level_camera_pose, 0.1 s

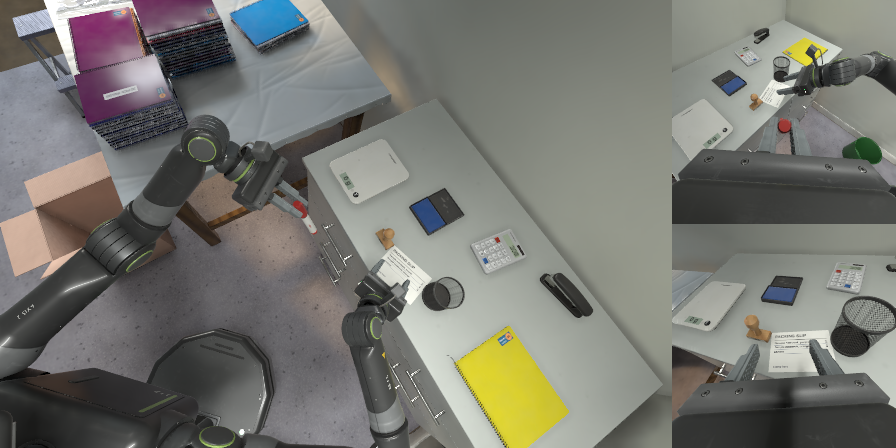R 204 779 144, 50 58 65, 77 5 -63, 72. L -34 582 242, 72 63 -30, -39 0 -92, 17. Camera 887, 7 94 34, 100 -7 0
R551695286550558565577505437072 L491646310572563470461500408017

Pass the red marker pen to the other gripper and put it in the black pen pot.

R552693286550558565577505437110 L491646311572563470461500408000
